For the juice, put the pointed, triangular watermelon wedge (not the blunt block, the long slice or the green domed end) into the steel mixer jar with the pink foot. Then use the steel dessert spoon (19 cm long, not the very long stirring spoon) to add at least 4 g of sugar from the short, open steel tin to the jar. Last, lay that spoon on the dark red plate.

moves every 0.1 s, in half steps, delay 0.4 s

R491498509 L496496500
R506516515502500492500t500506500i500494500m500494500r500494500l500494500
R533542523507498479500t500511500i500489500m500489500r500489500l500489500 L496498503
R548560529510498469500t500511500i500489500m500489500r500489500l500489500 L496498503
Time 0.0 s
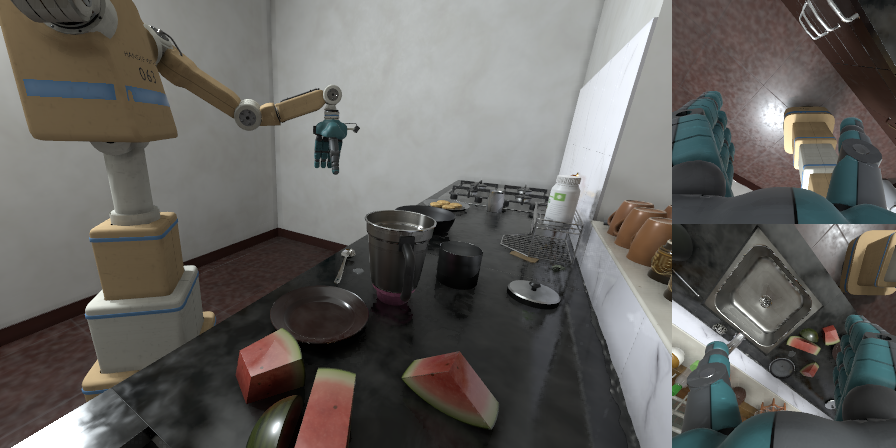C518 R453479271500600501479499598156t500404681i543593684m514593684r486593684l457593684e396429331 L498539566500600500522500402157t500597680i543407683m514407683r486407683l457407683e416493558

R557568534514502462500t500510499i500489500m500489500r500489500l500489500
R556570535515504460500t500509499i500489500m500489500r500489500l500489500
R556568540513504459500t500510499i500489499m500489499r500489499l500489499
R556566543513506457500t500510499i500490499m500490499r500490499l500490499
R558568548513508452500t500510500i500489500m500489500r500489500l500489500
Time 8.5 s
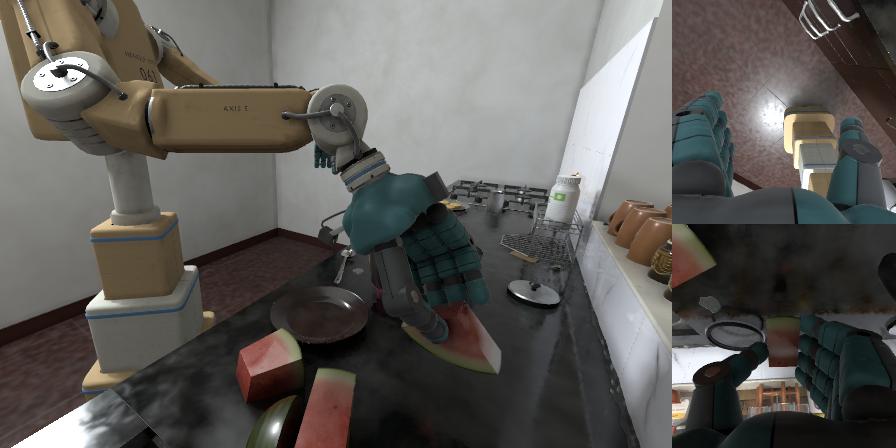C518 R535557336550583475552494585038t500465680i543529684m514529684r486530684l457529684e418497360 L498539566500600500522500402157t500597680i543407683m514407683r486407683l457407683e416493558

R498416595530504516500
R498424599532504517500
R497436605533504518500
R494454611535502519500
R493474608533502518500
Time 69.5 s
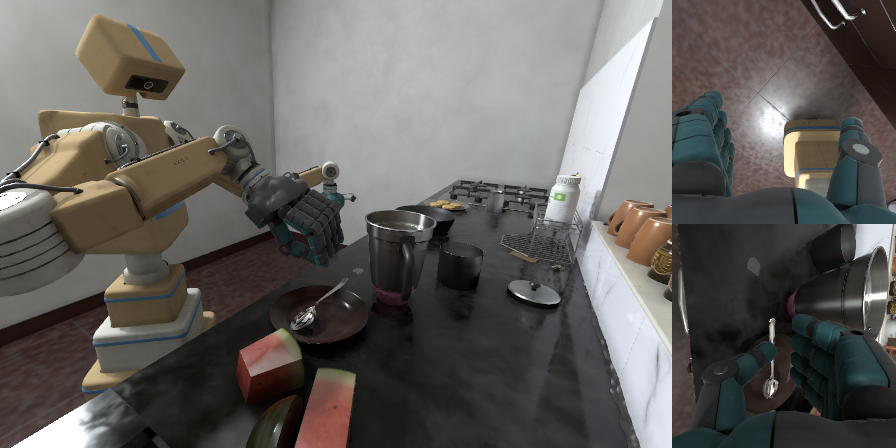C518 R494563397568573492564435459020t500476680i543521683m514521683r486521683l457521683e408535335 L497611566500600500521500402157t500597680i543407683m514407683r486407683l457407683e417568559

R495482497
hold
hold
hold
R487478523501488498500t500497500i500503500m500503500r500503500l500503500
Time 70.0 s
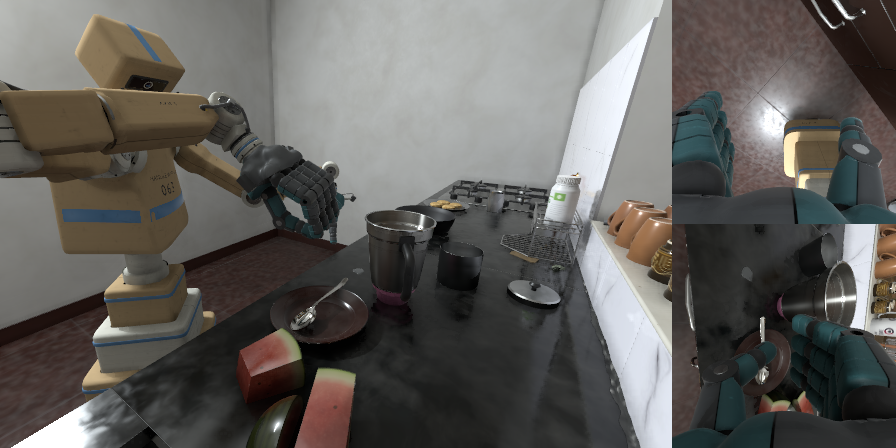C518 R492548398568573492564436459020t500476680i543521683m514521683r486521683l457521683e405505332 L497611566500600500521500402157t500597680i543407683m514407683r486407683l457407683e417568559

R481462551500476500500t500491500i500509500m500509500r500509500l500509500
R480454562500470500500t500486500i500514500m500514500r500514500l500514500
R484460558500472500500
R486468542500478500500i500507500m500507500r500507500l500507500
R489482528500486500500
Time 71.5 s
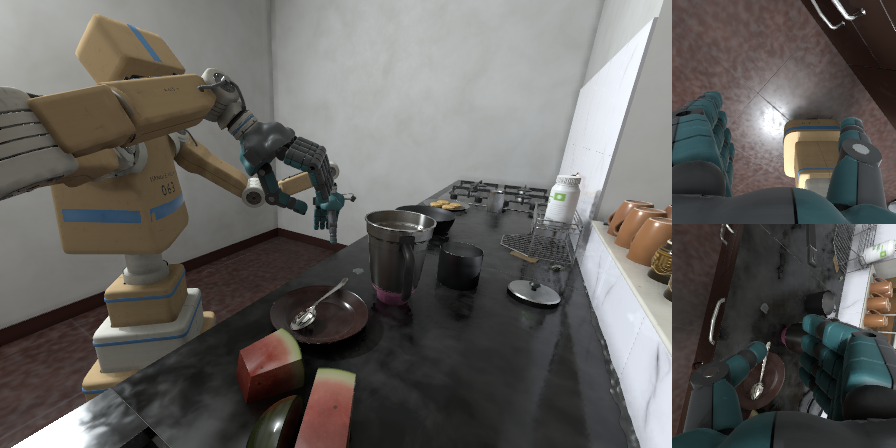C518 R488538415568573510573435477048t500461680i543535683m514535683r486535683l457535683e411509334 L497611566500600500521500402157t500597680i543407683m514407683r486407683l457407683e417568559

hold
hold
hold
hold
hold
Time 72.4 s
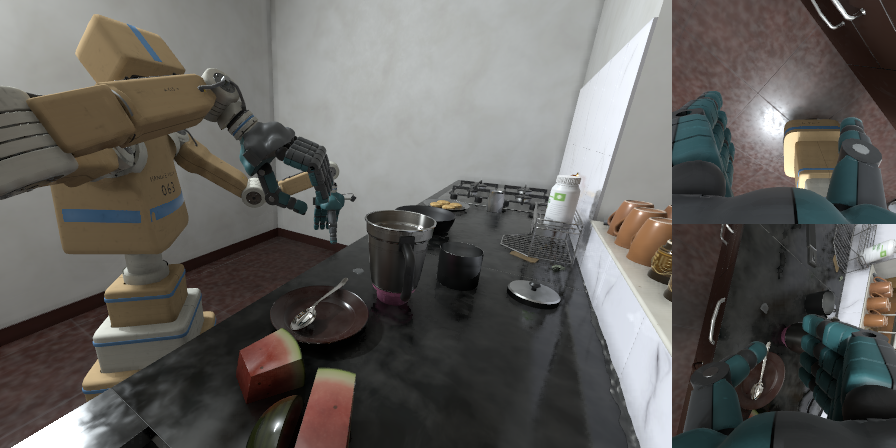C518 R488538415568573510573435477048t500461680i543535683m514535683r486535683l457535683e411509334 L497611566500600500521500402157t500597680i543407683m514407683r486407683l457407683e417568559

done
